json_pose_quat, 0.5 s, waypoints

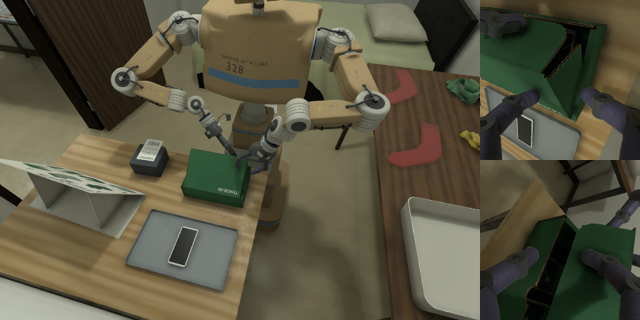R 306 -26 113, 35 70 -62, 62 32 72, 44, tips 0 -30 146, 0 30 146. L 389 50 141, 11 -44 -89, -16 87 -46, 42, tips 0 30 146, 0 -29 146. Base. Camera 914 157 895, -59 -15 -79, -24 97 0
{"right": {"position": [0.306, -0.026, 0.113], "rotation": [0.010, 0.386, 0.812, 0.437], "gripper": 0.044, "thumb": [0.000, -0.030, 0.146], "index": [0.000, 0.030, 0.146]}, "left": {"position": [0.389, 0.050, 0.141], "rotation": [0.036, -0.092, 0.968, -0.233], "gripper": 0.042, "thumb": [0.000, 0.030, 0.146], "index": [0.000, -0.029, 0.146]}, "base": [0.000, 0.000, 0.000]}

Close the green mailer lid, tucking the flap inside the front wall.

{"right": {"position": [0.323, -0.026, 0.097], "rotation": [0.028, 0.389, 0.806, 0.446], "gripper": 0.043, "thumb": [0.000, -0.031, 0.146], "index": [0.000, 0.030, 0.147]}, "left": {"position": [0.387, 0.050, 0.137], "rotation": [0.038, -0.083, 0.968, -0.236], "gripper": 0.043, "index": [0.000, -0.030, 0.146]}}
